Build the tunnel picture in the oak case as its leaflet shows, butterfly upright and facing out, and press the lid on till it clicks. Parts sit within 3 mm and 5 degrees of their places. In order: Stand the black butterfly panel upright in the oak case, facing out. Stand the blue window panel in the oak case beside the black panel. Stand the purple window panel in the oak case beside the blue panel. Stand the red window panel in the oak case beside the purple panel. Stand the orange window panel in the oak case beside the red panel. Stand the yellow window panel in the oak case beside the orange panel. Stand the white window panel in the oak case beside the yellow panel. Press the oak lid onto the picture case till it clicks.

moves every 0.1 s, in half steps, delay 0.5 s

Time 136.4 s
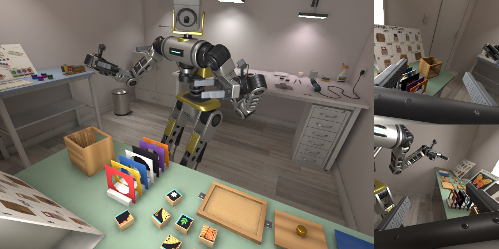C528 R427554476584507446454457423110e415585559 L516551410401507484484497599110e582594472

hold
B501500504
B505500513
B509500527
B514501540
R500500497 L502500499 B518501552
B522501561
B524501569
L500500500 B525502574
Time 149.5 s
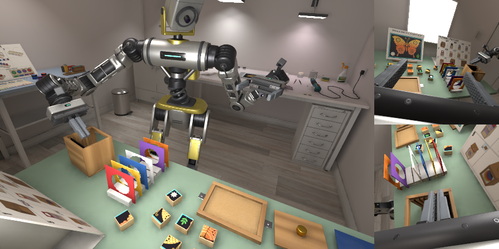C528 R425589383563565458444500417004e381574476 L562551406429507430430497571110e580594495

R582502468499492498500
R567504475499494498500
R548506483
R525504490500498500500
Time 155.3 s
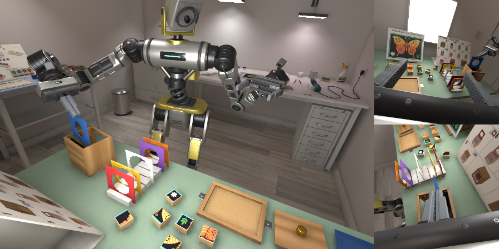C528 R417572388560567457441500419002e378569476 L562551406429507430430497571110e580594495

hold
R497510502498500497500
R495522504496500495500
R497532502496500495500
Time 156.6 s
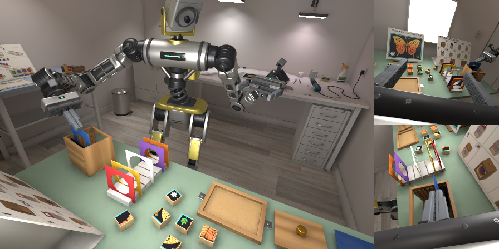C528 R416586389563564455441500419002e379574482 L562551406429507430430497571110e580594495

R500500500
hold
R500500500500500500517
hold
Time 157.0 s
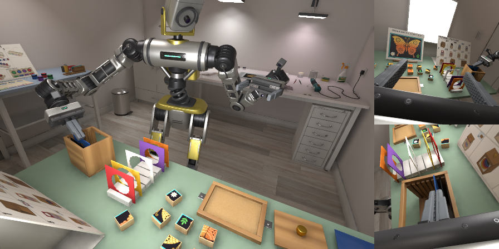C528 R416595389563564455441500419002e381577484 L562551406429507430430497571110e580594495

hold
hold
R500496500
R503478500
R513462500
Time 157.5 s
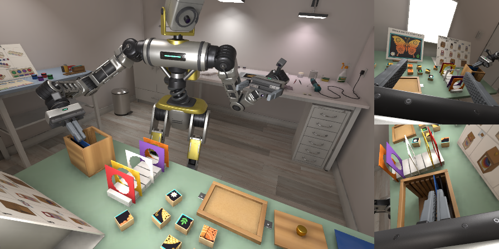C528 R416595389563564455441500419018e381577484 L562551406429507430430497571110e580594495

R544466501500496500500
R577482500501494502500
R597494500501492502500e523520471
R605500501501492502500
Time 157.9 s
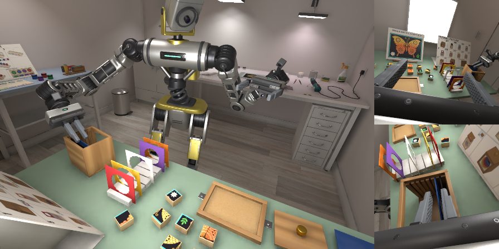C528 R416595389563564455441500419019e381577484 L562551406429507430430497571110e580594495

R607504502501492502500
R605504501501492502500
R605504501500492500500
R605502501500492500500
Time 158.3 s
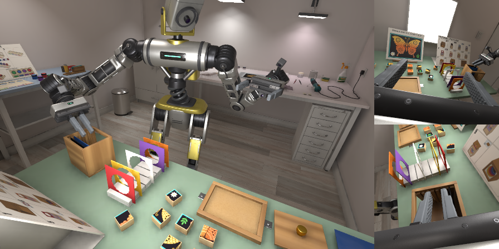C528 R425589389563564456443500418019e381576481 L562551406429507430430497571110e580594495

R598502501501492502500
R590502500500492503500
R570504501e539516469
R547504501500498500500
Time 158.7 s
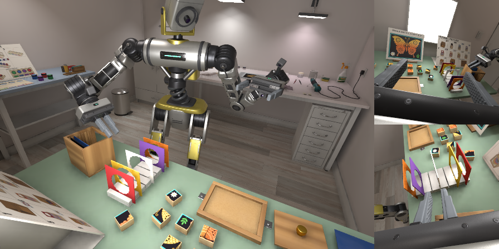C528 R450589390565565461449500414019e390582471 L562551406429507430430497571110e580594495

R522504503
hold
hold
R499500498500498500500
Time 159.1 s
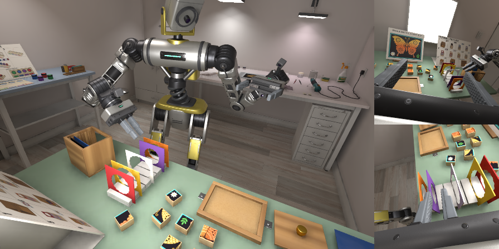C528 R468590390566566465453500412019e396584464 L562551406429507430430497571110e580594495

hold
hold
R509516498
R516530495
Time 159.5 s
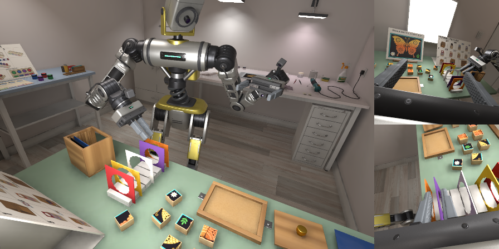C528 R475591390566566465454500411019e400586462 L562551406429507430430497571110e581594495

R515536493
R511530494
R506518498
hold
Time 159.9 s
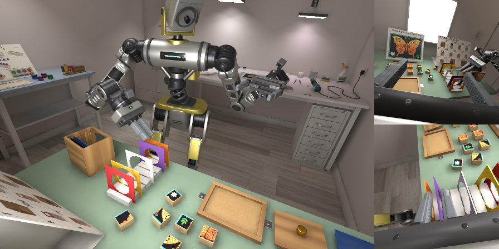C528 R475591390567566466455500411019e400586461 L562551406429507430430497571110e580594495

hold
hold
R497500500500500500482
hold
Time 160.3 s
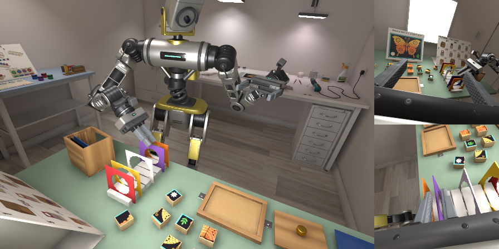C528 R477597389567566466455500411019e402588462 L562551406429507430430497571110e580594495

R500500500
hold
R500490500
R500470500
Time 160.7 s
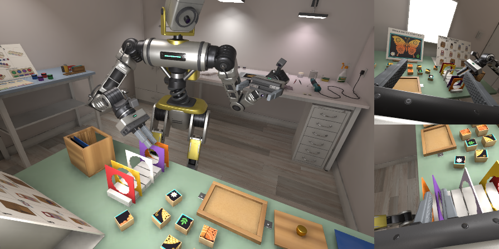C528 R478598389567566466455500411018e403588462 L562551406429507430430497571110e580594495

R500444500
R500420500
R500406500
R502400499
R492404499e502460455
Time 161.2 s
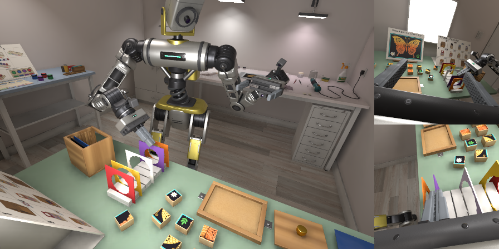C528 R478597389567566466455500411002e402588462 L562551406429507430430497571110e580594495

R476412501503500500500
R448436503501504502500
R421470504501506502500
R404496505501508502500
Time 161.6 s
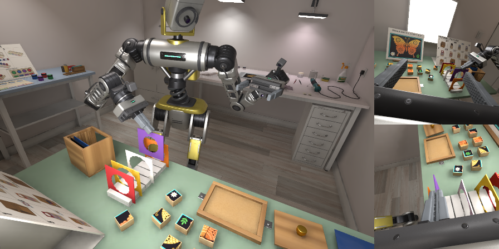C528 R477579389567566466455500411002e401580453 L562551406429507430430497571110e580594495

R398504504501508502500
R398504504502508503500
R398506504502508503500e463494547
R397504505502508503500
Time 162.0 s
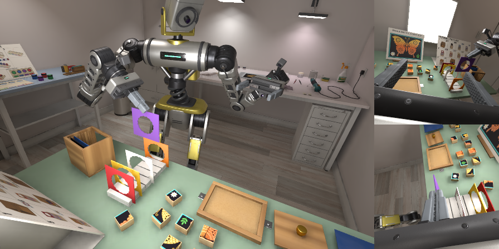C528 R472564389566567466454500411002e399574449 L562551406429507430430497571110e580594495

R397506505502508503500
R403504503501506502500
R411504504501506502500
R430508502500506503500
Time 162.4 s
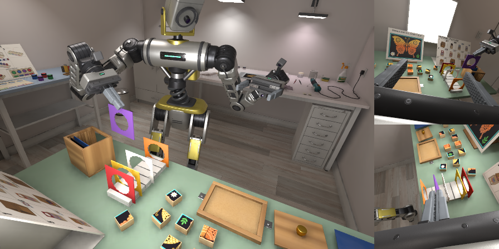C528 R448564390562569462448500415002e387572461 L562551406429507430430497571110e580594495

R457516501
R480516498501502502500
hold
hold
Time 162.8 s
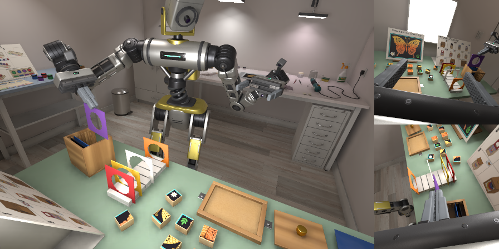C528 R427565391559570460444501417002e380569470 L562551406429507430430497571110e580594495

R500500500
hold
R500504500
R501508502
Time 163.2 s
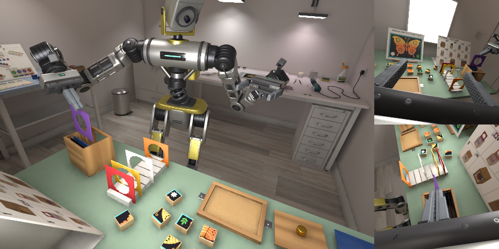C528 R419567391558570459442500419002e379569472 L562551406429507430430497571110e580594495

R503510500
R502510499
R503510498
R503512498
R502512499
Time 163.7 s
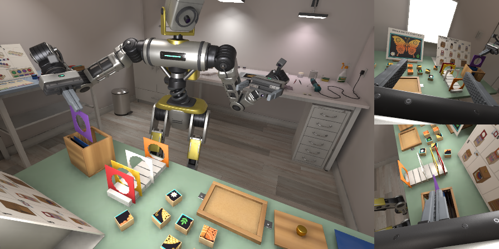C528 R419568391557571459441500419002e379569472 L562551406429507430430497571110e580594495

R498512501
R497510502499500498500
R497510502498500497500
R498508501
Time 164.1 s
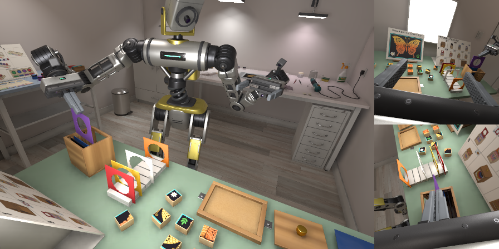C528 R419570390557571459441500419002e379570473 L562551406429507430430497571110e580594495

R498506501
hold
hold
R497510502498500497500
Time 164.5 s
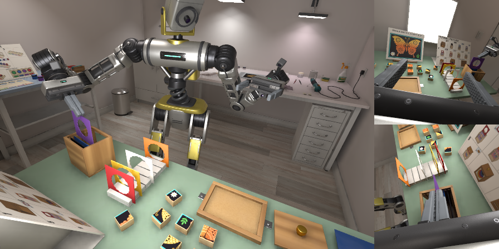C528 R419572391558570458441500419002e379571475 L562551406429507430430497571110e580594495

R495520504496500495500e507518518
R495532504498500494500
R498540501
R498554501
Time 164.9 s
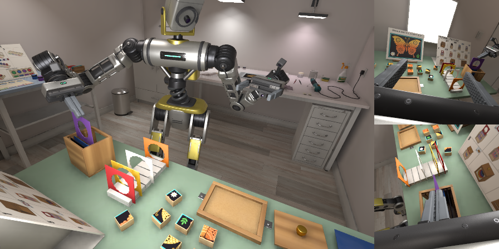C528 R419573391558569458441500419002e379571476 L562551406429507430430497571110e580594495

R500562500
R500558500
R500548500
R500538500
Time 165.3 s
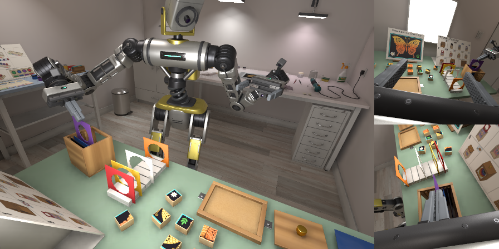C528 R418578391561567457442501419002e380574479 L562551406429507430430497571110e580594495

R500530500
R500516500
hold
hold
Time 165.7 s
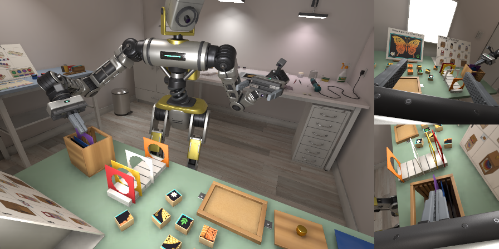C528 R418590391561567457442501419002e382578482 L562551406429507430430497571110e580594495

R500500500500500500517
hold
hold
hold
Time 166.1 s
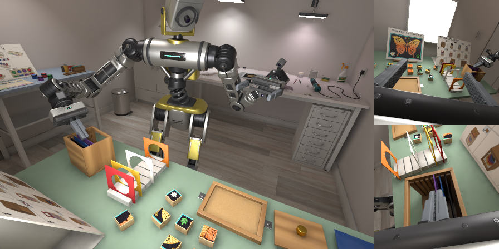C528 R418595391561567457442501419002e383580484 L562551406429507430430497571110e580594495

R500496500
R502480499
R507464492
R527466473499496498500
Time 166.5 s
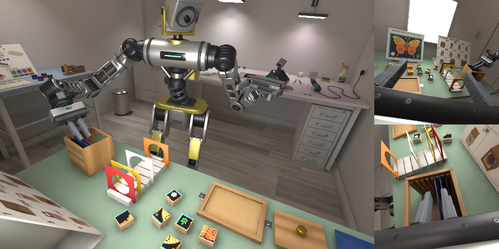C528 R418595391561567457442501419019e383580484 L562551406429507430430497571110e580594495

R551478452498494497500
R565492438498492497500e537512425
R569498432498492497500
R570502431498492497500
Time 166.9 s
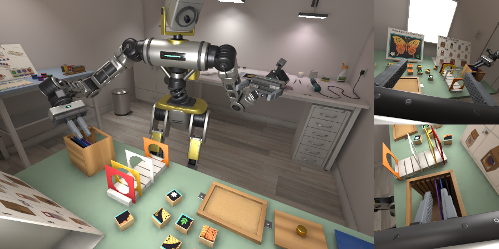C528 R418593391561567457442501419019e383579484 L562551406429507430430497571110e580594495

R570502431496492498500
R570504431497492500500
R569504432499492498500
R565502438498494497500
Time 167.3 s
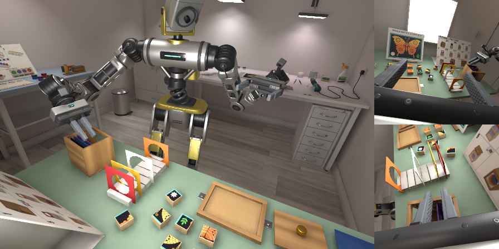C528 R429589381564565459446501416019e387580472 L562551406429507430430497571110e580594495

R558502444498494497500
R543504458
R527506473499498498500
R513506487
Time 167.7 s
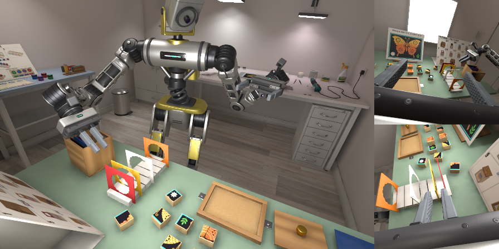C528 R446590364568563463452501412019e400578452 L562551406429507430430497571110e580594495

hold
hold
hold
hold
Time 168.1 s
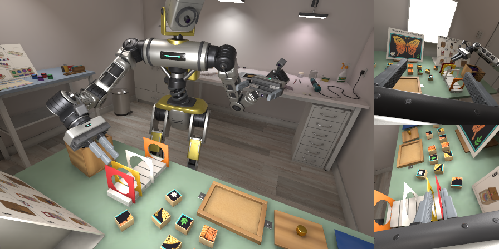C528 R456590355570562465455500411019e408575444 L562551406429507430430497571110e580594495

R506516495
R513530490
R515536490
R511530494
R506518498
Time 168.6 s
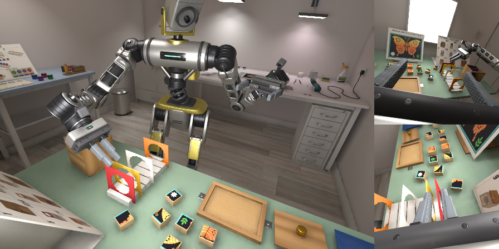C528 R457591355570562465455500411019e408575443 L562551406429507430430497571110e580594495

hold
hold
hold
R500500500500500500482
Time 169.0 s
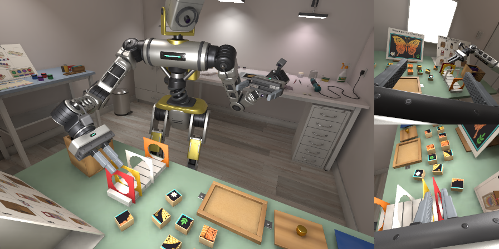C528 R459597353571561465455500411019e411576443 L562551406429507430430497571110e580594495

hold
hold
hold
R500488500e504500499
R500464500e501494494
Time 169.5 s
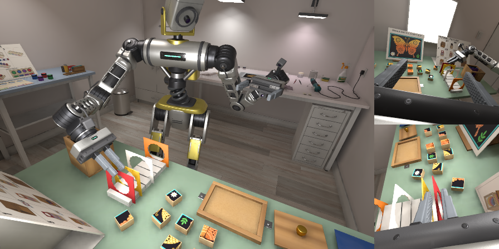C528 R459598353570561465455500411019e411577443 L562551406429507430430497571110e580594495

R500436500
R499412498
R500396500
R500392500
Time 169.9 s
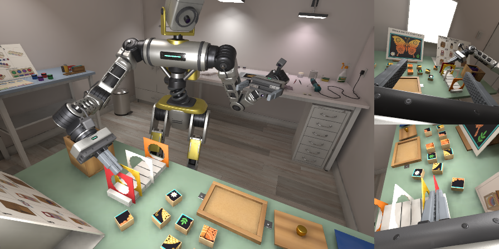C528 R459598353570561465455500411002e411577443 L562551406429507430430497571110e580594495

R487402513
R467424536501504502500
R446456558501506502500e455506533
R434484571501508502500e448524554
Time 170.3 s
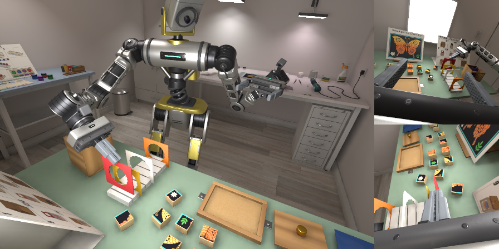C528 R459586353570561465455500411002e410573440 L562551406429507430430497571110e580594495

R426502577502508503500e443528566
R423506579502508503500e442524572
R424506581502508503500
R424506581502508503500
